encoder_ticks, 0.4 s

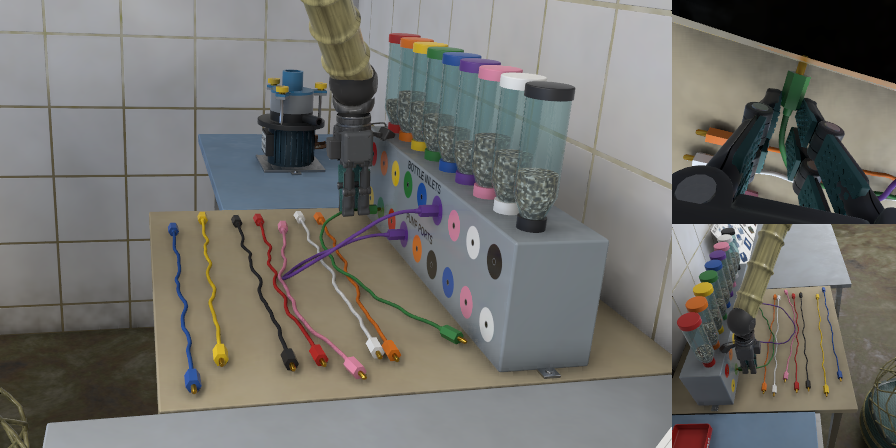R joints 97 6 41 73 -67 -46 62, 854 18 56, 7 -1 -100, -11 -99 0, 17. Torso joints 805. Base. Camera 327 -1335 503, 32 89 -32, 94 -32 5
3157,2119,2517,2875,1284,1519,2751,17,805,0,0,2048

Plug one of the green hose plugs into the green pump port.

3152,2117,2514,2862,1255,1535,2766,9,805,0,0,2048
